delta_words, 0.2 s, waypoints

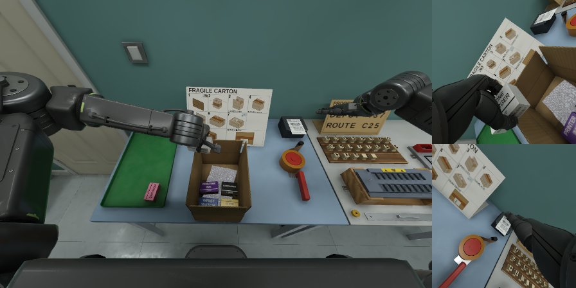R 401 388 370, 0 98 -17, 1 17 98, 24, tips 47 87 62, 22 120 81, 3 129 86, -15 119 85, -33 104 70. L -51 427 333, -14 99 4, -28 0 -96, 47, tips 14 -10 105, 18 -70 105, 3 -70 105, -11 -71 102, -23 -67 92. Base. Head 0 52. Camera 1531, 0 79 61, 100 0 0

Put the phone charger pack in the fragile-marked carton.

R right 3 down 1 tipaway 0 open 1t500499501i500499500r499502497l500500500 L right 38 down 3 away 1 ccw 12 tipleft 4 close 15t500488499i500507500m500504500r500501500l500500500 B500500500 E501500
